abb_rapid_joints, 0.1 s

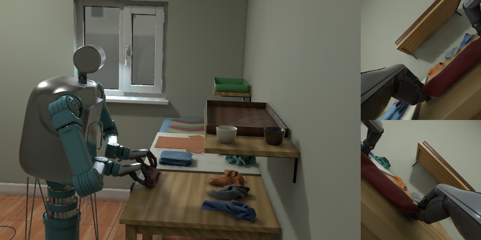R joints 39 30 -96 123 -55 -95 90, 408 -67 26, 67 1 -74, 74 2 67, 0, tips 15 39 125, 22 49 125, 5 48 125. L joints 20 44 -74 129 -60 -76 89, 414 144 28, 67 -1 -74, -74 1 -67, 0, tips 14 -37 125, 21 -49 125, 5 -49 125. Torso joints 224. Base. Camera 613 -1930 710, -4 98 -21, 100 4 4
T_ROB_R: MoveAbsJ [39.2,29.8,-96.1,122.6,-54.8,-94.5,90.3], vmax, fine, tool0;
T_ROB_R: g_MoveTo 0.0;
T_ROB_R: Set_thumb [14.6,38.6,125.2];
T_ROB_R: Set_index [22.0,49.5,125.4];
T_ROB_R: Set_middle [4.8,48.1,125.2];
T_ROB_L: MoveAbsJ [19.8,44.0,-73.7,128.9,-60.2,-75.9,89.2], vmax, fine, tool0;
T_ROB_L: g_MoveTo 0.0;
T_ROB_L: Set_thumb [13.6,-36.6,125.1];
T_ROB_L: Set_index [20.9,-48.5,125.1];
T_ROB_L: Set_middle [4.8,-48.5,125.3];
Set_torso [224.2];
Set_base [0.0,0.0,0.0];

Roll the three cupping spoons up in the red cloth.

T_ROB_R: MoveAbsJ [38.7,29.7,-96.2,122.5,-55.1,-94.6,90.6], vmax, fine, tool0;
T_ROB_R: Set_thumb [17.9,68.7,111.3];
T_ROB_R: Set_index [18.7,30.5,116.1];
T_ROB_R: Set_middle [4.9,40.0,120.6];
T_ROB_L: MoveAbsJ [19.4,44.0,-73.9,128.9,-60.6,-76.0,89.4], vmax, fine, tool0;
T_ROB_L: Set_thumb [18.4,-66.5,112.4];
T_ROB_L: Set_index [18.8,-30.8,116.4];
T_ROB_L: Set_middle [5.1,-40.5,120.5];
